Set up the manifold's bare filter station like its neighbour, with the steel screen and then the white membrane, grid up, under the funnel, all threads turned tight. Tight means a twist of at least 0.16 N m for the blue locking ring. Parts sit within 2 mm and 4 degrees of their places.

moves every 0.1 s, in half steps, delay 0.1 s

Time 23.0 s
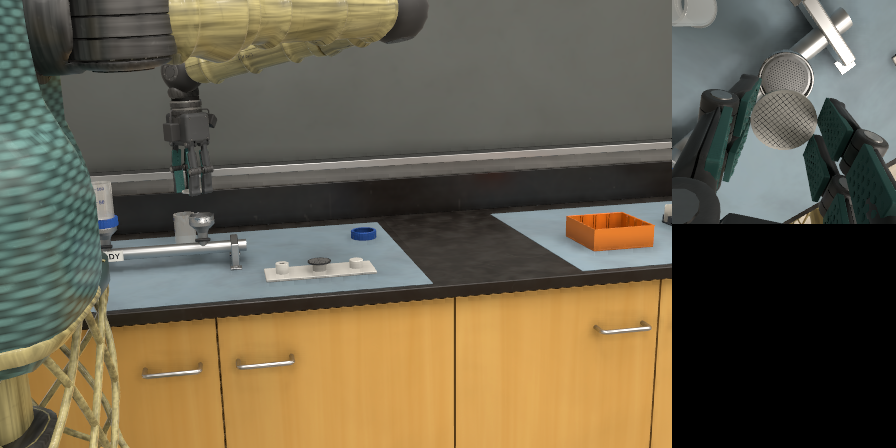C513 R426568644501600499569499428045e528487586

hold
hold
R509514509
R516528516
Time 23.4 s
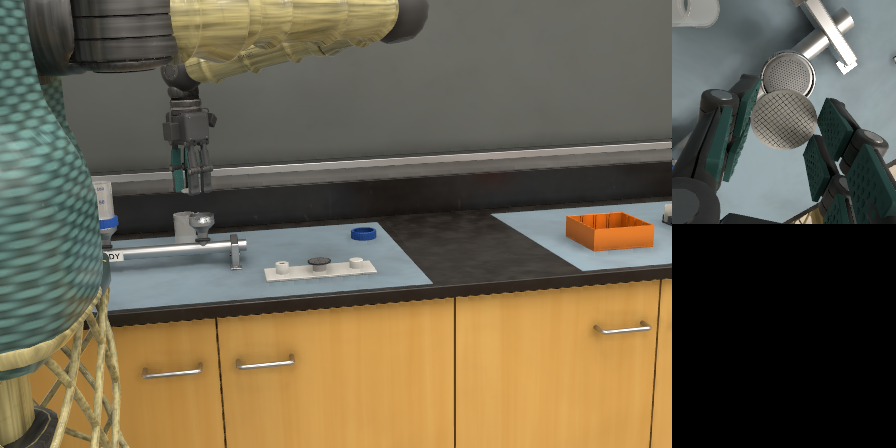C513 R426568645500600500569500428045e528487586

R515540512
R507546505
R500544502
R498534500
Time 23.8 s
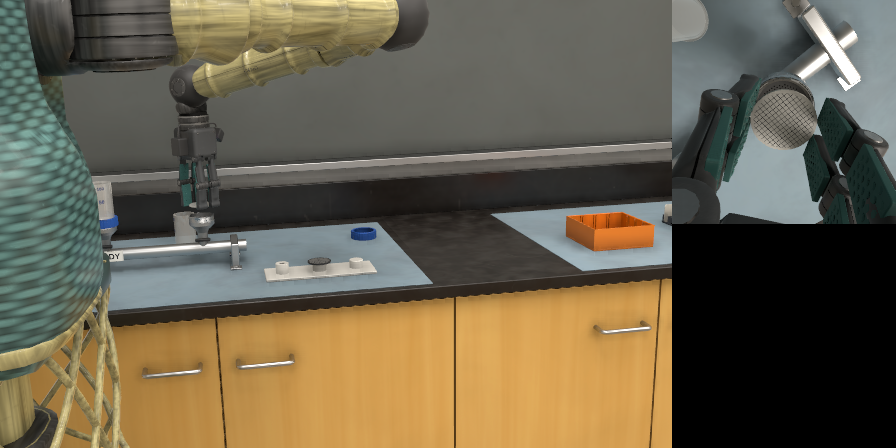C513 R429577647500600499569499428045e528490586

R498518498502500500500
R500506498
hold
hold
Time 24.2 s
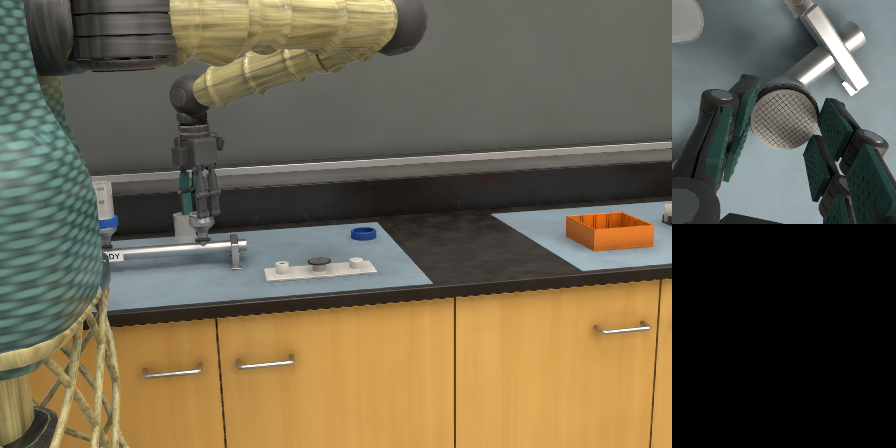C513 R429581647500600500569500428045e528492586

R498500500500500500525
hold
hold
hold
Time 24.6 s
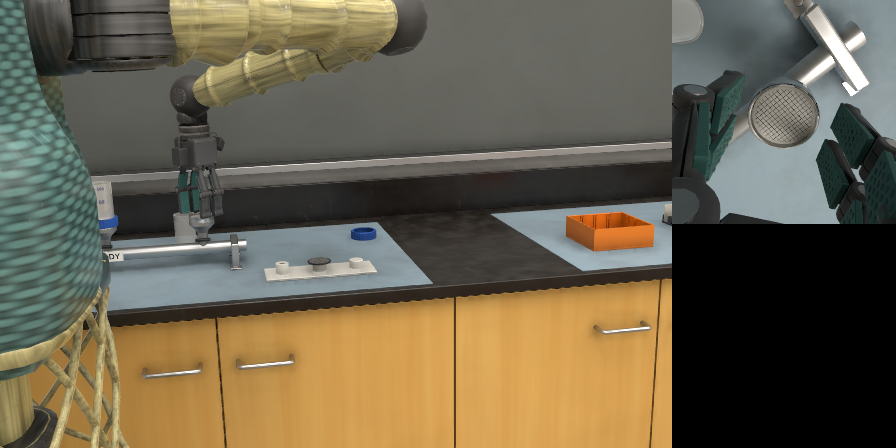C513 R429581647500600500569500428071e528492586

R498496500
R493480505
R490466513500498500500e495490505
R486466518506488497500e491490509
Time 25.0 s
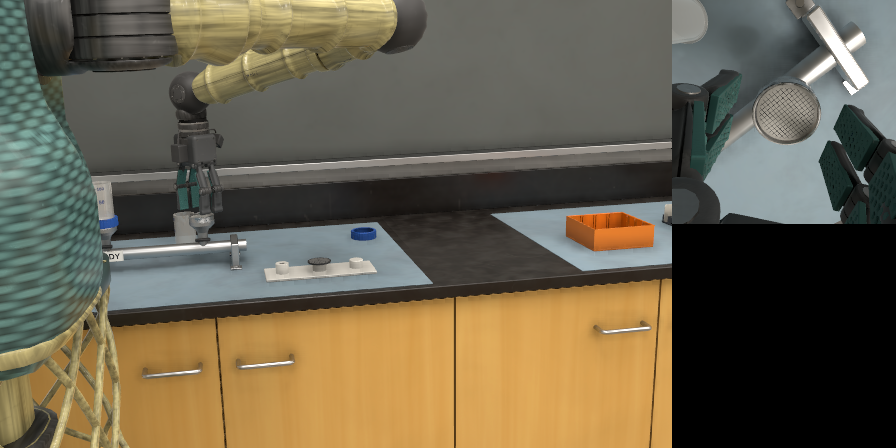C513 R428577648500600500570500428070e527491587

R483474522511476495500e491490509
R481480524513470496500
R481486524515468496500
R481490524515468494500
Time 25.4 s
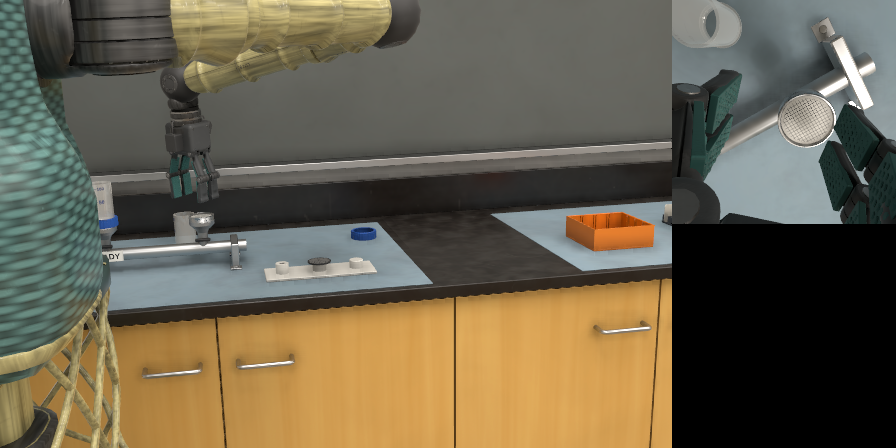C513 R425573653502600508581503442070e525489588

R483492526515470494500
R482494528515470496500
R481498526515470496500
R481502524515470496500
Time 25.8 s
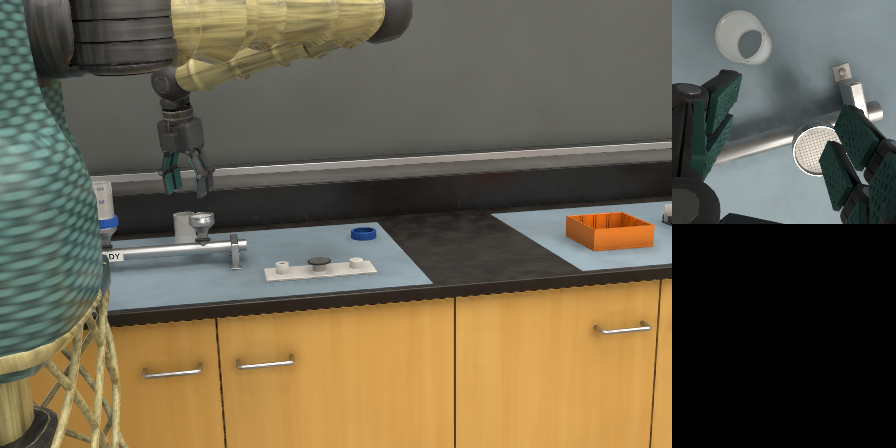C513 R421571659503598520593505463070e522487591

R481506526515468496500
R483508526515468494500e495508505
R485512524517470496500
R485516522517470496500
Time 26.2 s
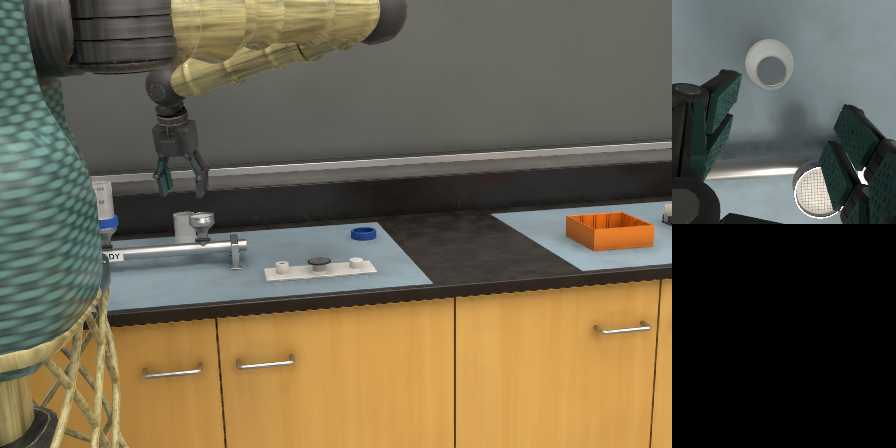C513 R417573664500595531599504486070e520487593

R487518521515470496500
R490520519515470496500
R492522515513472496500
R495514507508484497500
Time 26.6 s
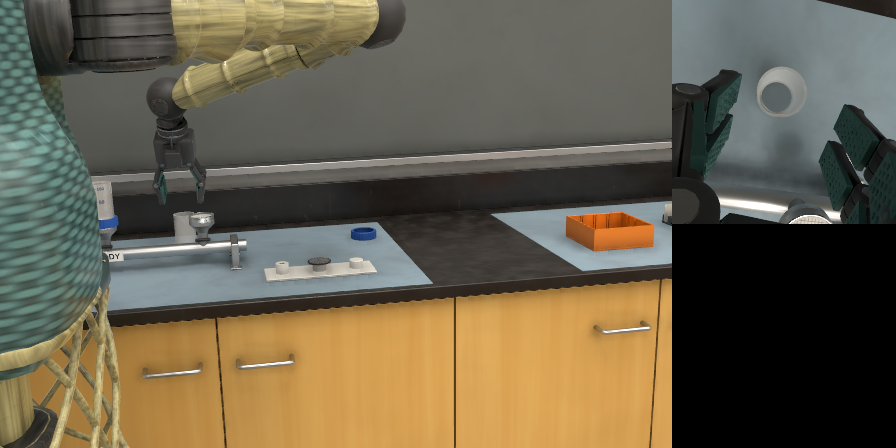C513 R415577669495591540600501509070e519489593

hold
hold
R500498500500500500500
hold
R500500500
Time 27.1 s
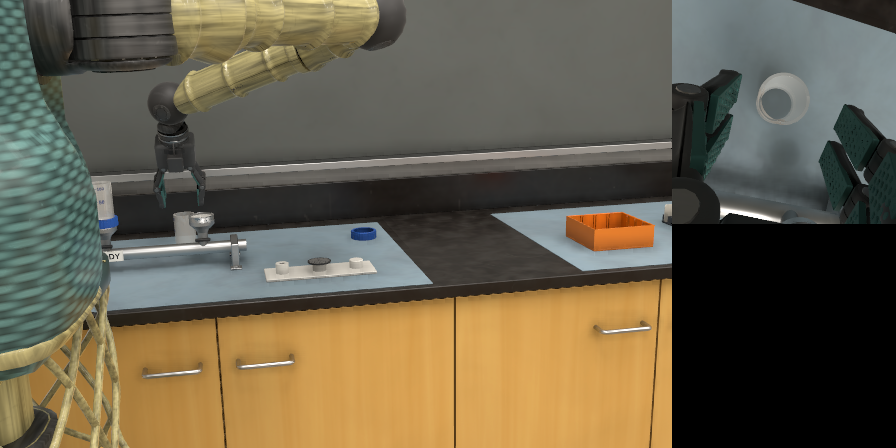C513 R414579670494590542599500514070e519490593

hold
hold
R497522506
R494544513
R495560524
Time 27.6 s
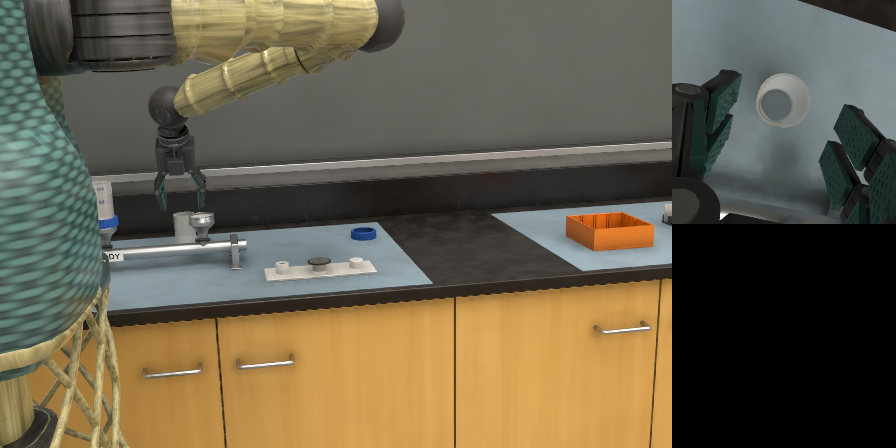C513 R414582671494590542599500514070e519490593

R496560528e482536512
R497552524
R496536518
R497520510
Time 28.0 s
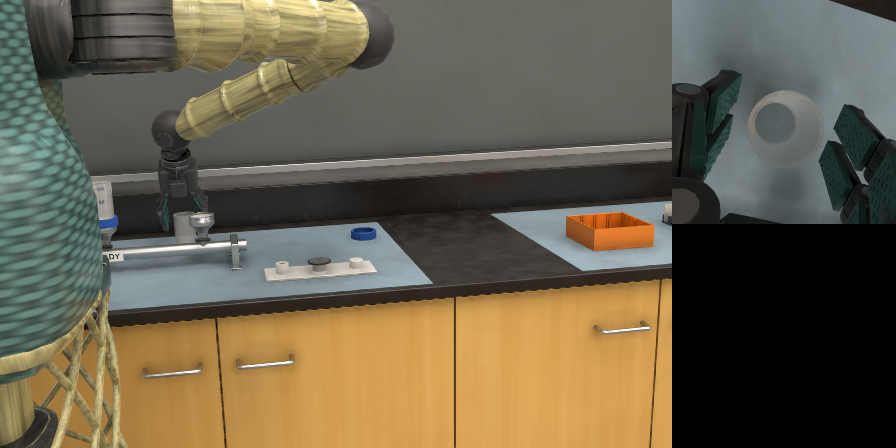C513 R413594676494590542599500514070e514497596

hold
hold
hold
R500498498500500500473
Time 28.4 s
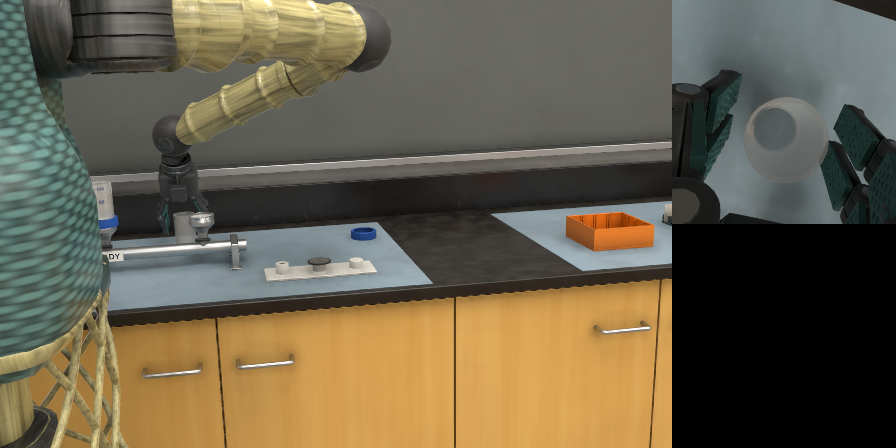C513 R413596677494590542599500514070e513499597

hold
R498500500
hold
R498496500
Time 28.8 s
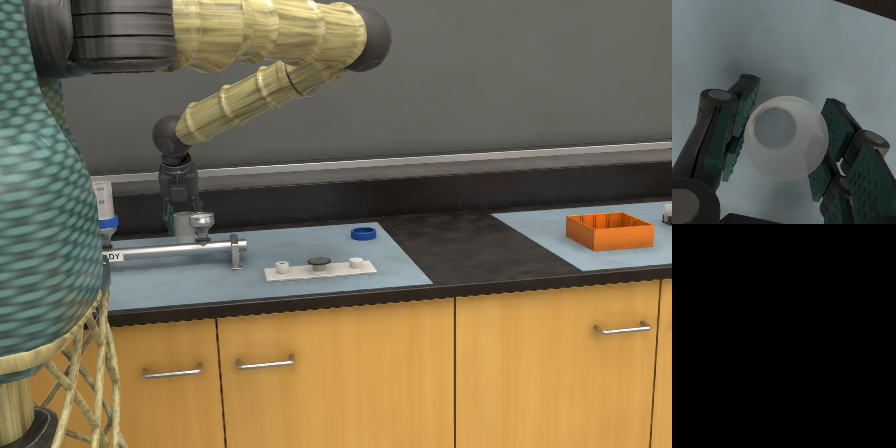C513 R413595677494590542599500514046e513499597

R500474500
R500448498
R503422492500502500500
R508410485500504500500
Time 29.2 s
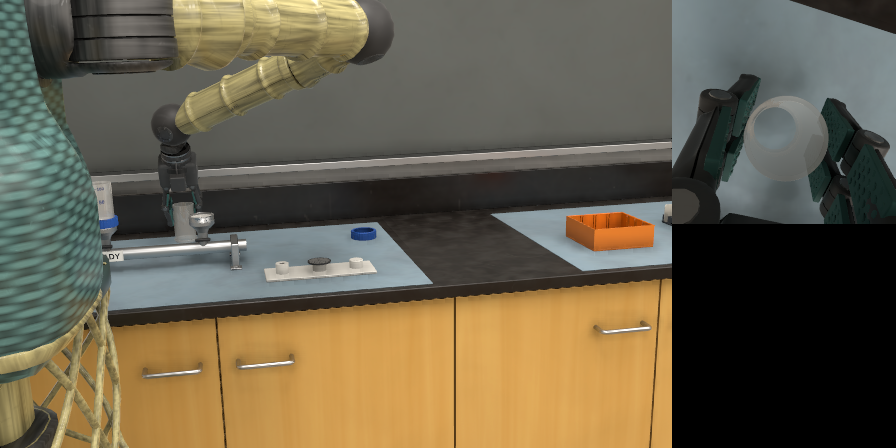C513 R413588677494590543599500514046e514495597

R516406472500504500500e533458476
R521412458500504500500e541464467
R532428442500504500500
R538448426498504500500
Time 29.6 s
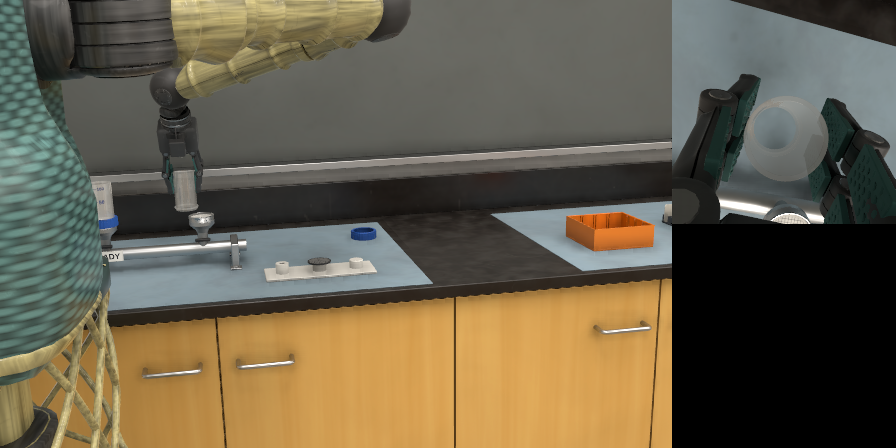C513 R417569669495590543599500511046e521486591

R542462421498504500500
R543480419498504500500
R535490432
R524498453498502500500
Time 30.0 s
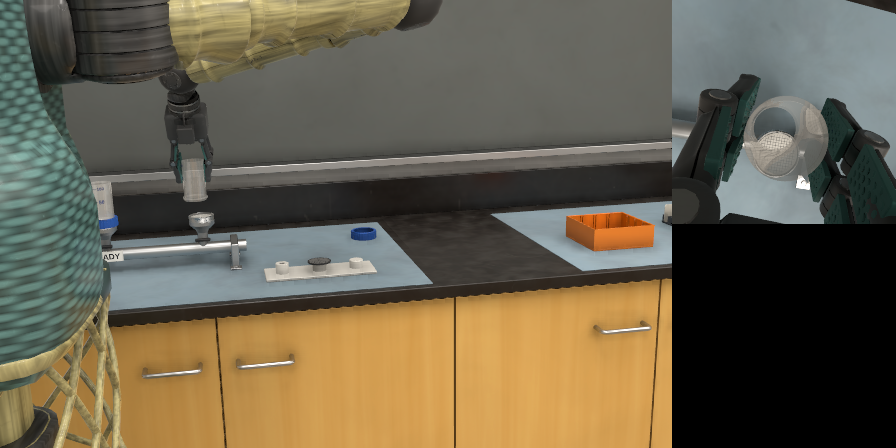C513 R426562653496590543600500508046e533482580

R511502475
R503502492
hold
hold
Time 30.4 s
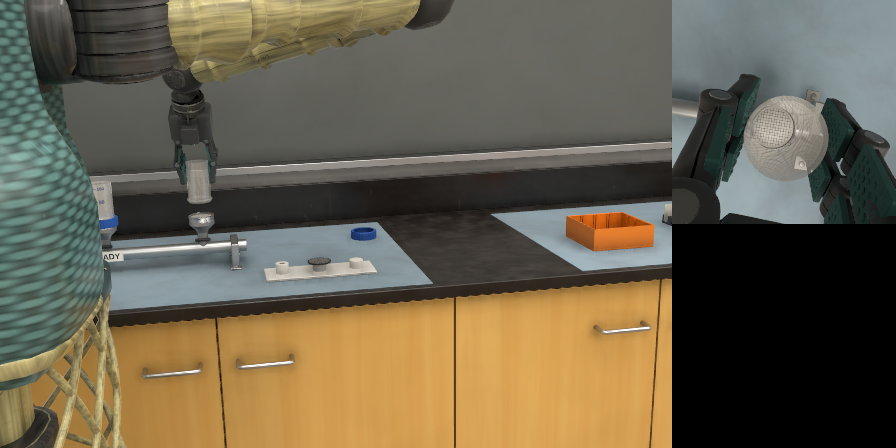C513 R429562648497590543600500508046e538482576

R500516498
R500532498
R498532498
R498524500
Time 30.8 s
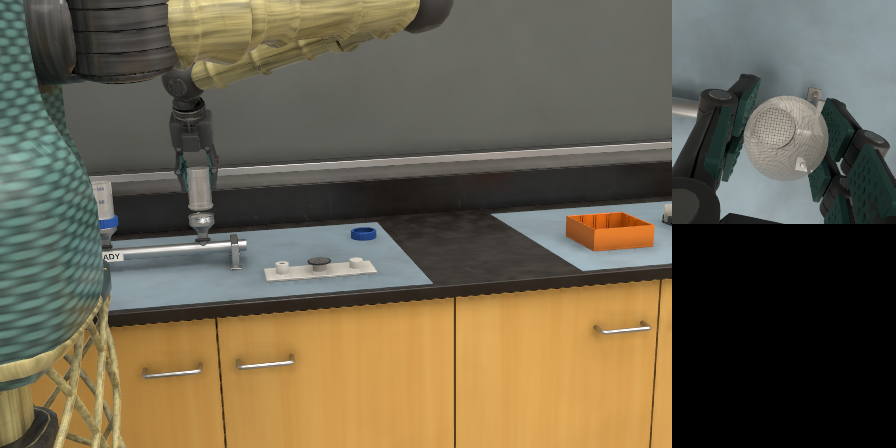C513 R429566648497590542600500507046e537483576

R500516498
R500512498
hold
R498504500
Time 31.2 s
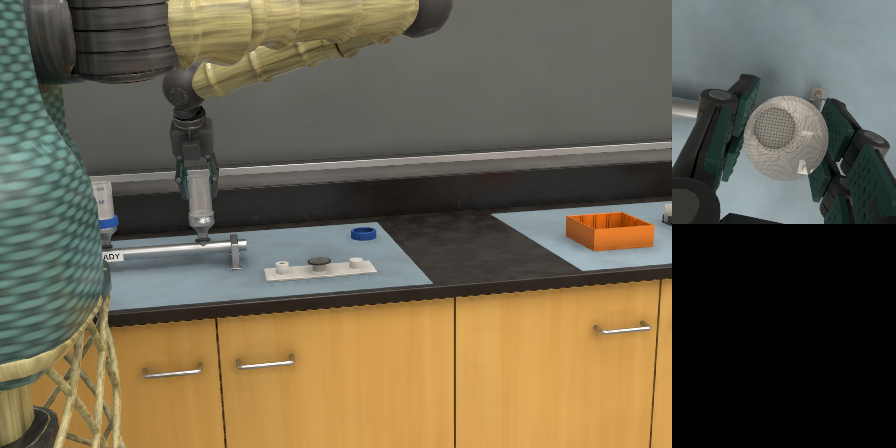C513 R429570648497590543600500507046e537485577

hold
hold
R500500498500500500532
hold
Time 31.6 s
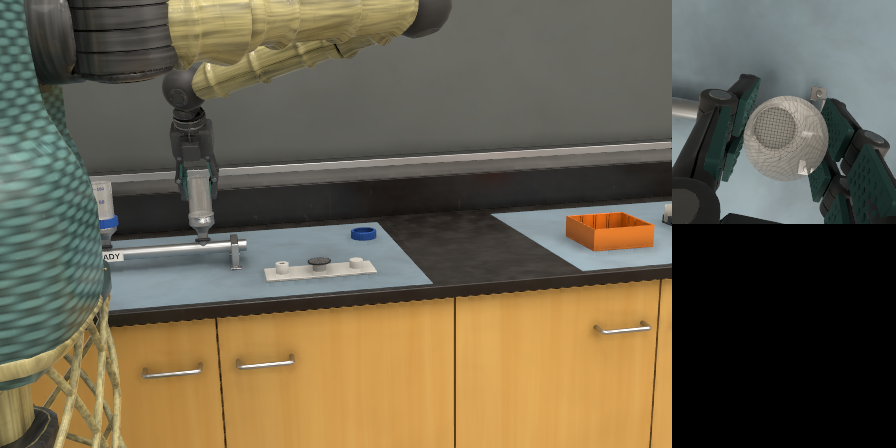C513 R429570648497590543600500507046e537485577

hold
hold
R498494500
R499472494
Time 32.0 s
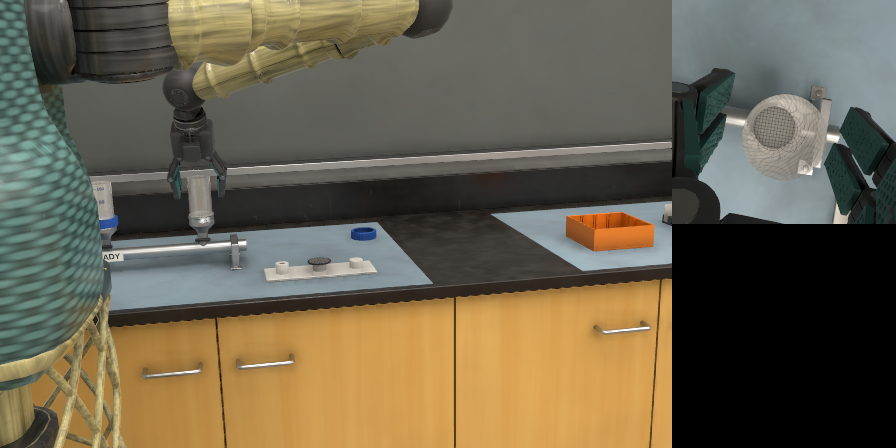C513 R429570648497590542600500507078e537485577

R500448488
R504430486500498498500
R511426489498494498500e517476476
R532442504496486498500
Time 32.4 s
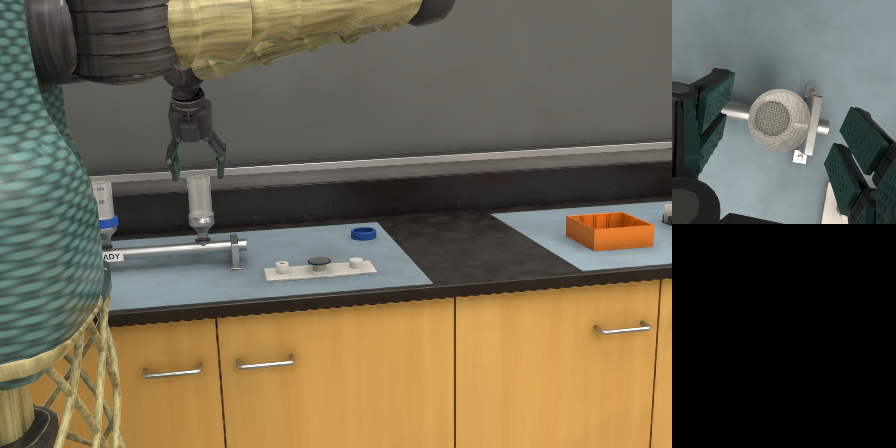C513 R430558645497590543600500509078e539480574

R556462521495478495500
R572486533493470493500
R582502541491466491500
R581514545491466491500
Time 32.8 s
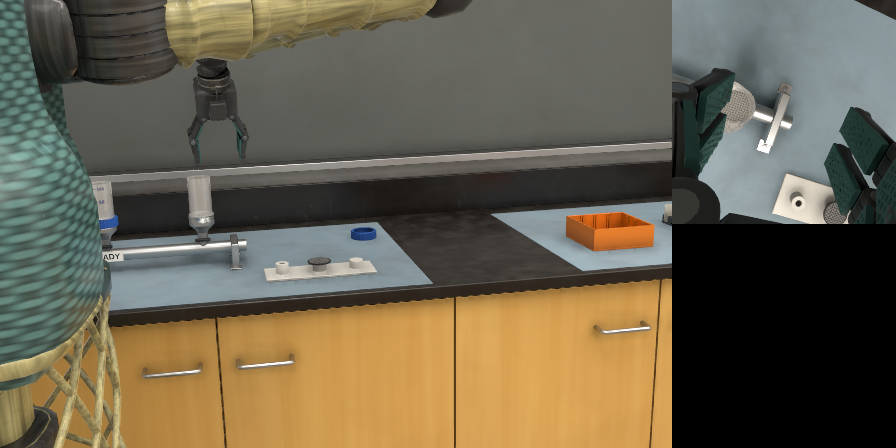C513 R443552650493593537596496527078e545478565

R579520544491466491500e515512480
R579526544491466491500e510516487
R579530544491466491500e507512491
R577532544493466491500e502514498
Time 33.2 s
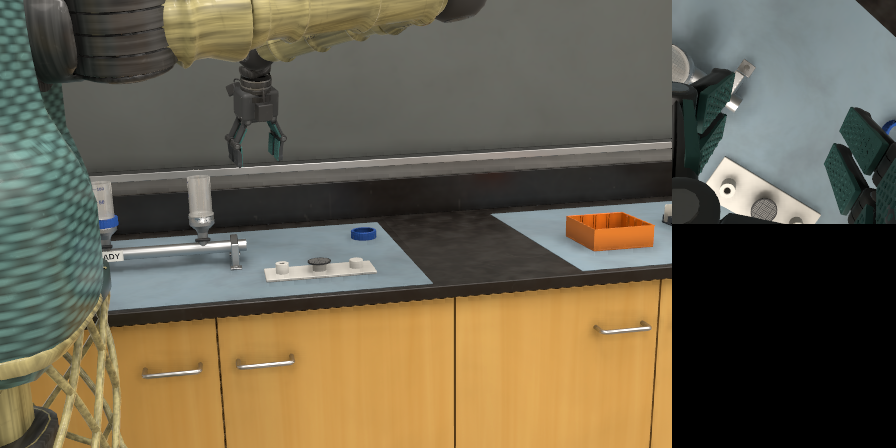C513 R460557660490595528586494551078e549480560

R575534544493464491500
R573536542493464491500
R571536543493466489500
R573540544491466489500
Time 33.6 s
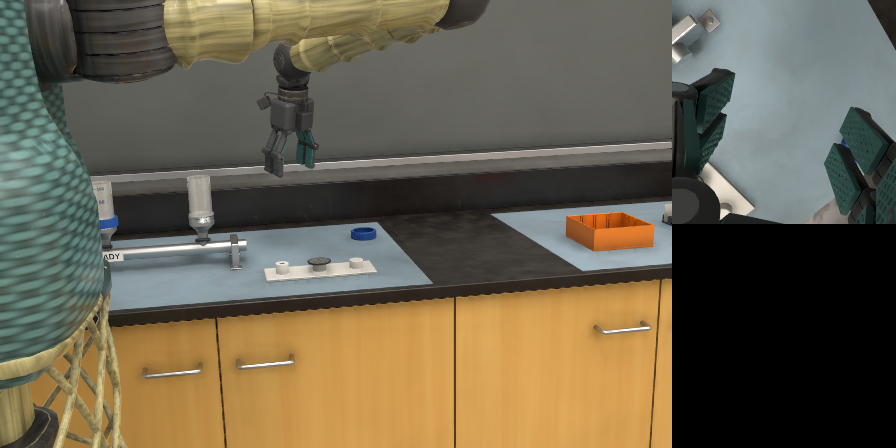C513 R477564670490597520568492573078e549482560

R571542541491466491500
R569544541493466491500
R569546541493466491500
R569548541493466489500
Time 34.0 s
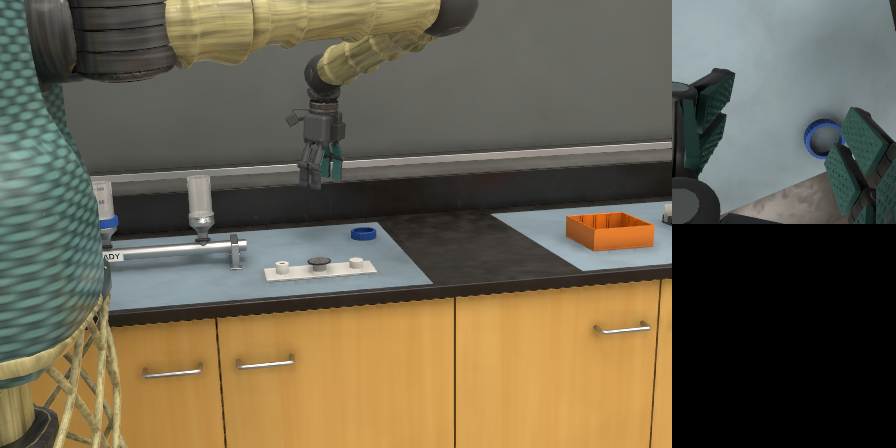C513 R495575681492599510544495590078e544486568

R567550541493466489500e473528535
R564554538493466491500
R560554534493468491500
R545548528495472491500
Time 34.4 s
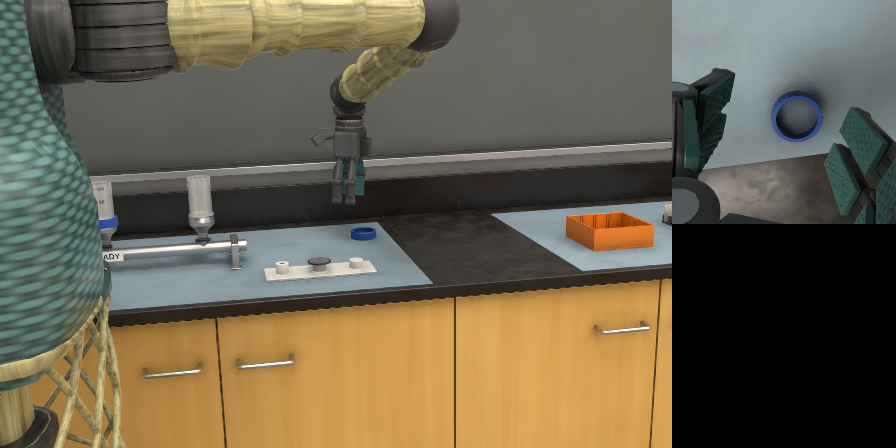C513 R508586688496600503522498597078e539491574

R526540517497480492500
R511522507499490494500
R502504502500496498500
hold
